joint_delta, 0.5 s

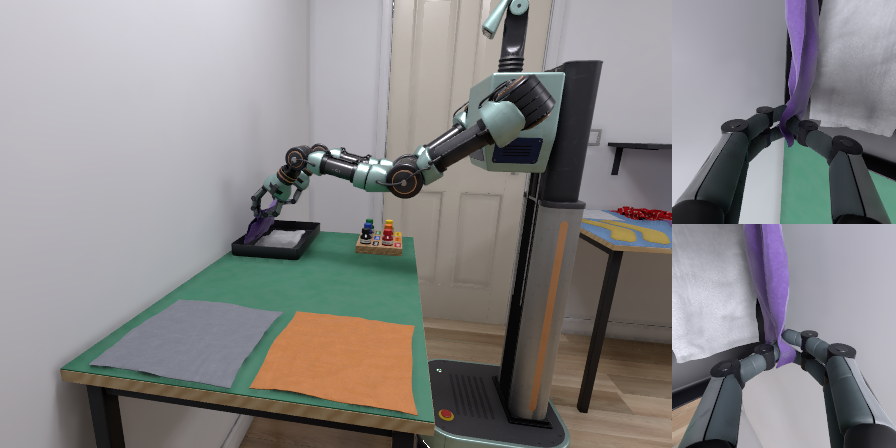R joints 47 -11 57 -3 -64 3, 781 -105 129, 63 14 -77, 77 0 63, 0, tips 0 -6 142, 12 7 144, -12 7 145. L joints 48 -13 55 -5 -63 4, 782 88 129, 62 -14 -77, -78 0 -63, 0, tips 0 11 143, 12 -2 146, -12 -3 144. Torso joints 669. Base. Camera 348 1180 386, 16 -96 -24, -99 -17 2

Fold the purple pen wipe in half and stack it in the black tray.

R530506423498617496500t500517491i500487494m500485493 L529507424502621497500t500482491i500518490m500513494
